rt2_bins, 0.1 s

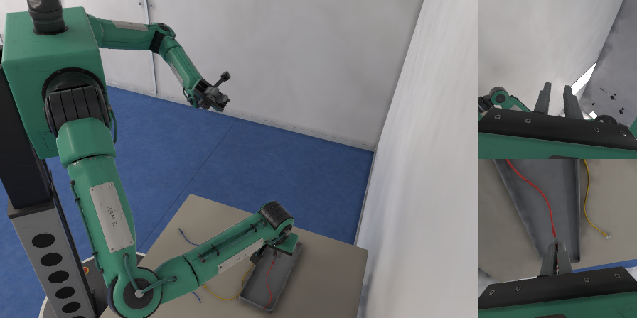R 510 -446 63, 23 19 -96, -65 76 0, 4. L 453 -125 421, -2 -87 48, -69 36 62, 22. Camera 95 -1058 988, 32 71 -63, 92 -39 3

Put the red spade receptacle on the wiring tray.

0 128 128 121 121 136 128 255 128 128 128 128 128 128 203
